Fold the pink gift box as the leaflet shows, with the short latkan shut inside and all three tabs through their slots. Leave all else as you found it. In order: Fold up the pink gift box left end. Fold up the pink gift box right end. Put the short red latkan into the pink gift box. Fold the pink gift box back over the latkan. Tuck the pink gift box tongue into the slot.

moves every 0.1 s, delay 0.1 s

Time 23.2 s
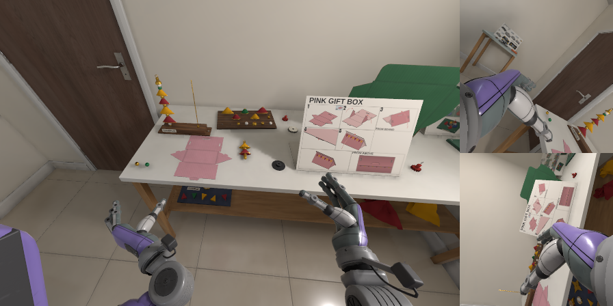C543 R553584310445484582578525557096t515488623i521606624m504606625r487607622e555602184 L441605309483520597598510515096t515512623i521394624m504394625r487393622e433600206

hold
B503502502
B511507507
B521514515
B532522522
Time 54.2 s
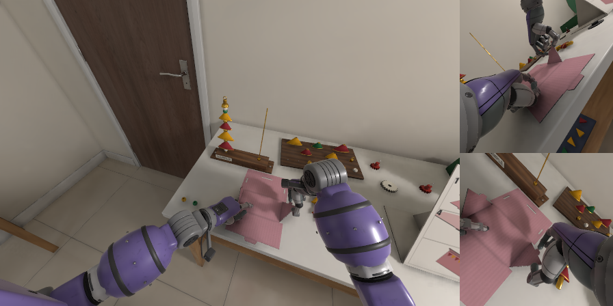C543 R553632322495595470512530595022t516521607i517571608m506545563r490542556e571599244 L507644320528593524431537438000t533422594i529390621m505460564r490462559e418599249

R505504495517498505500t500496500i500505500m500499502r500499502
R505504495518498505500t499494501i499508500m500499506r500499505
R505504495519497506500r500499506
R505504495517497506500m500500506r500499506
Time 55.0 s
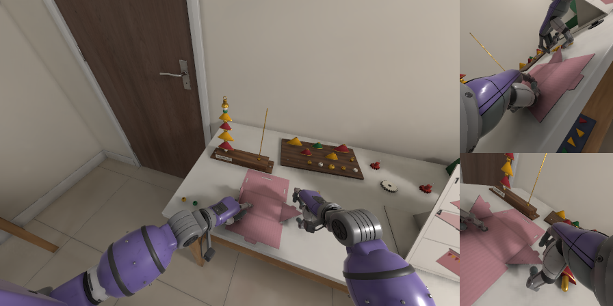C543 R556635320482597514505487599032t515514608i516579608m506543573r490540565e576603217 L507644320528593524431537438000t533422594i529390621m505460564r490462559e418599249

R507506512
R500495515500503498500 Li499513504
R491484515500505496500
R481479514500508494500
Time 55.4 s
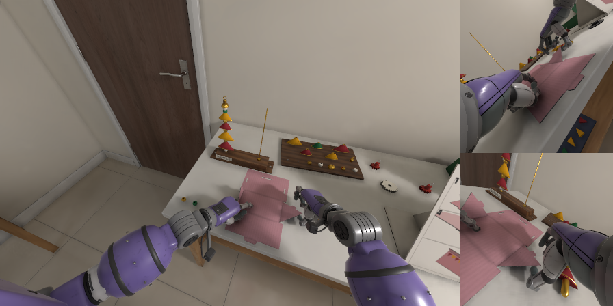C543 R558636324482597517506483598032t515514608i516579608m506543574r490540566e576603219 L507644320528593524431537438000t533422594i529391621m505460564r490462559e418599249

R474482512499511494500t501501500e470507518
R467491513500513498500e472505518
R464501514501513502500e479502517
R467512513501509505500e490500514
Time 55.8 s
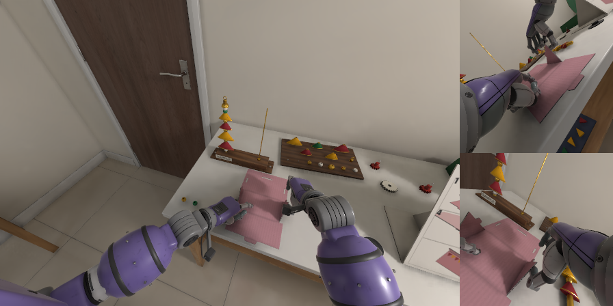C543 R548629330490598519519483597032t515515608i516579608m506543574r490540566e565606226 L507644320528593524431537438000t533422594i529390621m505460564r490462559e418599249

R474518510501505506500e500498510
R483521506501502505500e506498505 Li499512504
R490518504501500504500e504499501
R496510502
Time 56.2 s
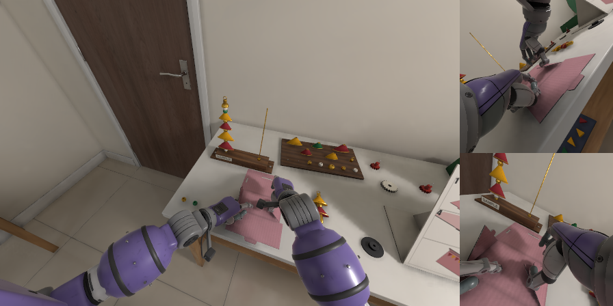C543 R537636334485596522529483594031t516515608i516579608m506543574r490540566e564605231 L507644320528593524431537438000t533422594i529390621m505460564r490462559e418599249

hold
R500502500
hold
Rt501499500
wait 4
Rt501498501
hold
R501499500500500499500
R506491498500500497500
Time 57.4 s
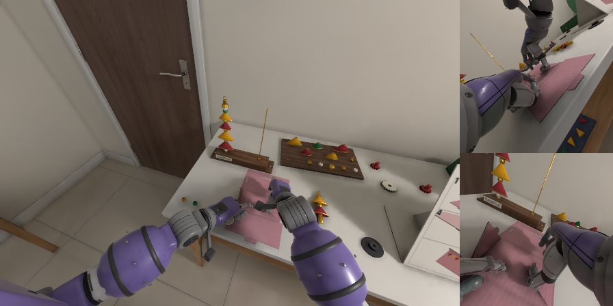C543 R536638335483596522528483594031t516515608i516579608m506543574r490540566e564605231 L507644320528593524431537438000t533422594i529390621m505460564r490462559e418599249

R512482495499500496500
R520478493499498495500
R524480492499495494500t499501500 Li498513503
R525487491499493495500
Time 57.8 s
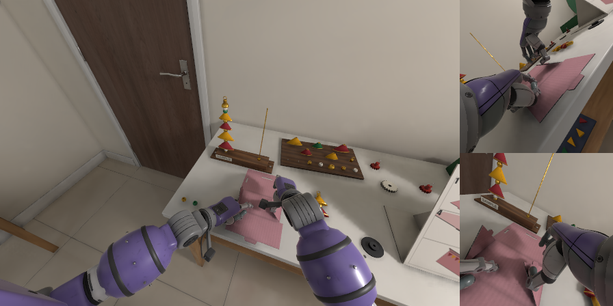C543 R541632333487597521527483595033t517514608i516579608m506543574r490540566e567604230 L507644320528593524431537438000t533422594i529390621m505460564r490462559e418599249

R523491492499493497500
R520487493499494498500
R514480495500496499500
R509480496500498500500
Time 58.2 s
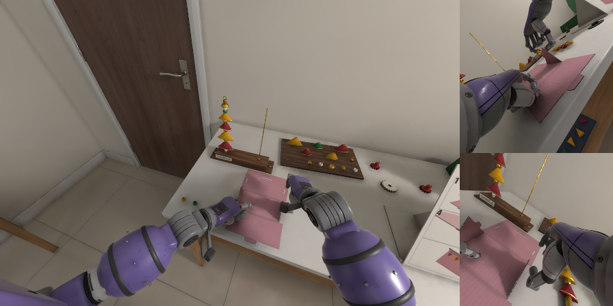C543 R550626329491598519517482597032t516515608i516579608m506543574r490540566e578601228 L507644320528593524431537438000t533422594i528391621m505460564r490462559e418599249

R507484498500499501500 Li499513504
R504491499
hold
Li499513504
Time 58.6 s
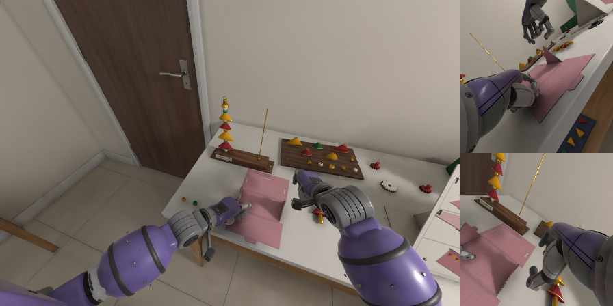C543 R553620328490598519515482597032t516515608i516579608m506543574r490540566e582599228 L507644320528593524431537438000t533422594i528390621m505460564r490462559e418599249

hold
Li499512504
hold
R501500501500499500500t500503498i500496499 L499505499
R504500500500495500500t501505498i501494499 L500502501
R507501500500490500500 L502498502
R510502499499486499500t500502500i500499500 L503493502i499511503
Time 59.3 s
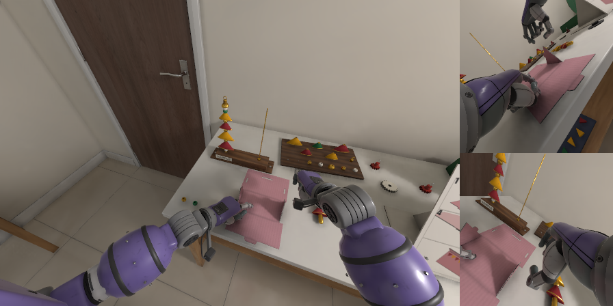C543 R554619328490598519512482598027t516517607i516576607m506543574r490540566e583599228 L507644320528593524431536438000t533422594i529391622m505460564r490462559e418599249

R512503499499483500500t500503500i500498500m500500499r500500499 L502489502i499510502
R513502499500482500500t500501500m500500501r500500501 L501484502i499508502
R513502499500482500500m500500499r500501500 L499479500i501495499
R513502498500481500500t500503499i500496499m500500498r500501498 L494474495i501490497
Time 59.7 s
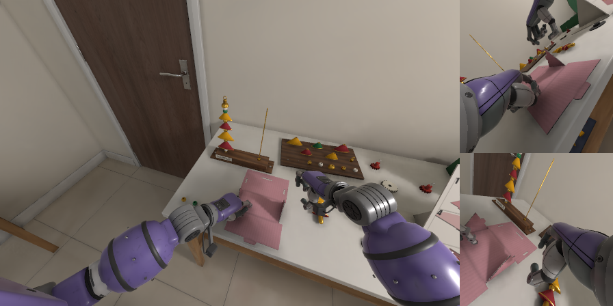C543 R558620327487598515490483598022t516521606i517573607m506543574r490540565e593592227 L508639321526594523430534438000t533422594i528403625m505460564r490462559e418599251

R513502498500481500500t500499500i500499500m500501500r499500500 L486472490500500500500i501488496
R513502499500482500500t500502500i500497500m500500499r500500499 L475472486501500499500
R512502499500482500500t501499501i500502501m500500502r500499502 L466475486502500498500
R513502499500482500500 L460485489503500497500
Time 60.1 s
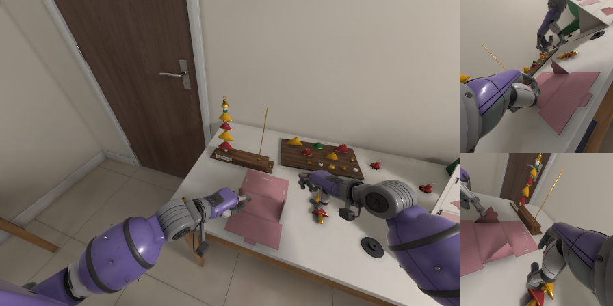C543 R563621327484598512464483592021t516521606i517571607m506544573r490540565e601585229 L502628317526594523430535438000t533422594i529392622m505460564r490462559e411595249

R513501499499482500500t500499500m500500501r500500501 L463496493503500496500
R513502499499482500500 L468500496503500496500
R512502499500481500500 L477500497502500497500
R512502498500481500500 L488501498
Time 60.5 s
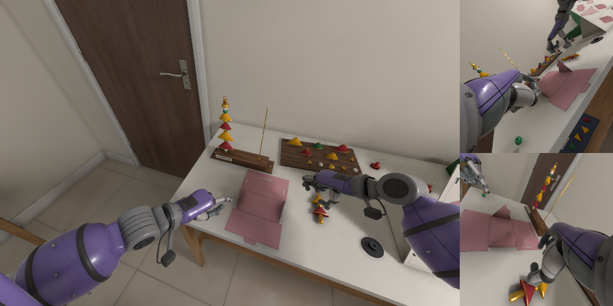C543 R568622326482598507444484581022t517521607i517572608m506544574r490540566e605580233 L489624314530591527432540439000t533422594i529391621m505460564r490462559e396583243

R513502499500481500500 L496501499
R513502499500482500500
R512502499500482499500
R512502499500482499500
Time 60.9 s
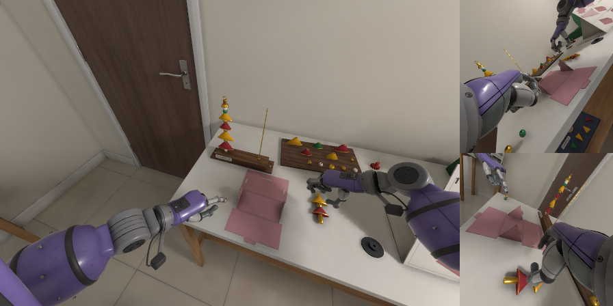C543 R574623325480598502423483561022t516521606i517572608m506544574r490540566e604578239 L484624313532591528433542440000t533422594i529391621m505460564r490462559e393580242

R511502499499482499500
R510501499499484500500
R509501500500487500500
R507501499500490499500
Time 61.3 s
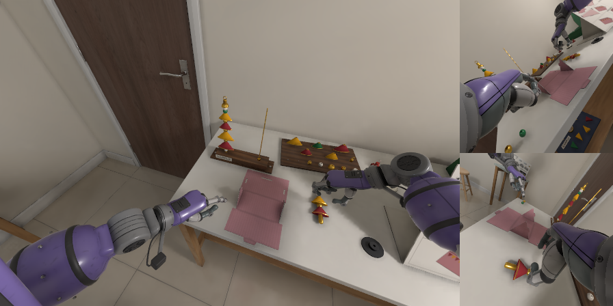C543 R579623325481598497410484540022t516521606i517572608m506544574r490540566e602575248 L484624313532591528433542440000t533422594i529391621m505460564r490462559e393580242

R505501499500492499500
hold
hold
hold
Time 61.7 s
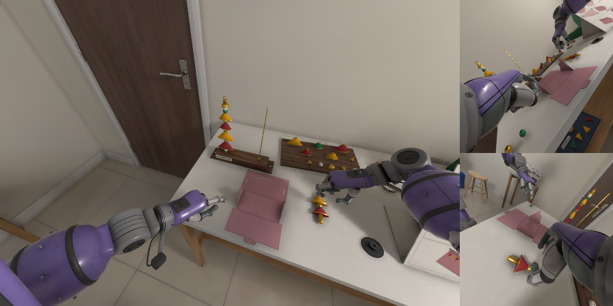C543 R581623324482598495406484529022t516521606i517572608m506544574r490540566e600573252 L484624313532591528433542440000t533422594i529391621m505460564r490462559e393580242

R500511502499498498500
R499523505498497496500
R498528506498497495500
R498527504499498495500
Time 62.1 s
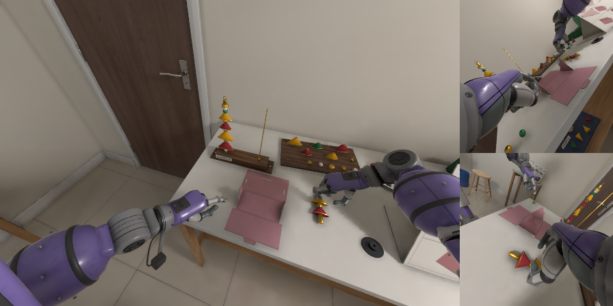C543 R581629326485599493404488527022t516521606i517572608m506544574r490540566e598573255 L484624313532591528432542440000t533422594i529391621m505460564r490462559e393580242

R499522502
R500517501500499499500
R499515501
R499513500
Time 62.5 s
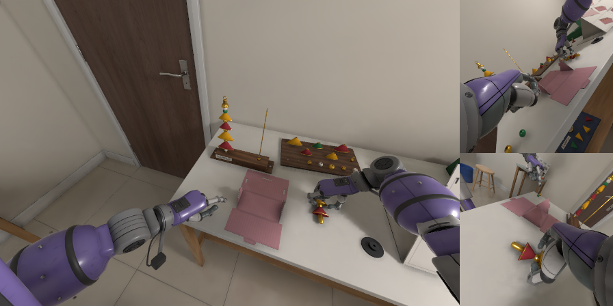C543 R581638326489599492404491525022t516521606i517572608m506544574r490540566e593574260 L484624313532591528433542440000t533422594i529391621m505460564r490462559e393580242

R499508500
hold
hold
Rt500503500i500497500
Rt500505500i500495500
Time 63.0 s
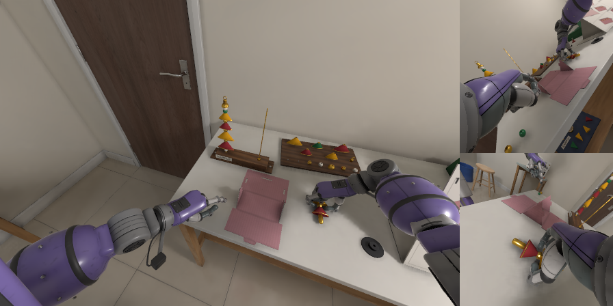C543 R580641326489599492404491525022t516521606i517572608m506544574r490540566e591574261 L484624313532591528433542440000t533422594i529391621m505460564r490462559e393580242

Rt501505500
Ri501495500
Ri501495500
Rt500501500i501495500
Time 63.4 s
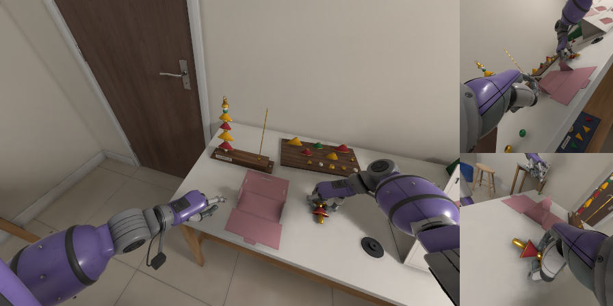C543 R580641326489599492404491525014t517526606i517567608m506544574r490540566e591574261 L484624313532591528433542440000t533422594i529391621m505460564r490462559e393580242

Rt500502500i500495500
Rt500503500i500495500
Rt500504500i500495500
Rt500504500i500500499
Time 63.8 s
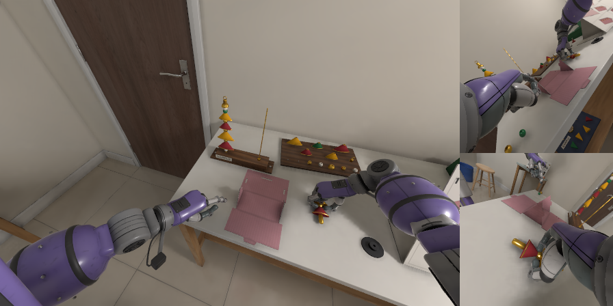C543 R580641326489599492404491525009t517529607i518561608m506544574r490540566e591574261 L484624313532591528433542440000t533422594i529391621m505460564r490462559e393580242

Rt500504500
Rt500504500i500502500
Rt500504500
Rt500500499i500498500
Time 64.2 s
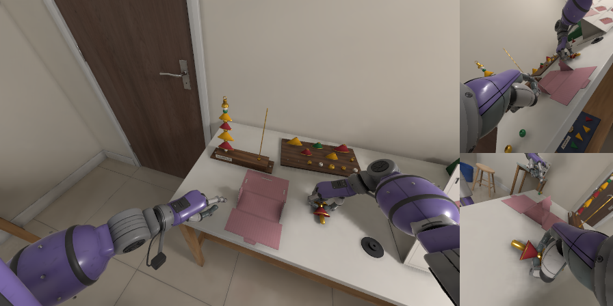C543 R580641326489599492404491525005t517533607i518562608m506544574r490540566e591574261 L484624313532591528433542440000t533422594i529391621m505460564r490462559e393580242

R500501500t501502498i501495498m500500498r500500497
Rt501502497m500500497
R500499500t501505498i501495498m500500497r500500497
R500493500m500500497r500500497
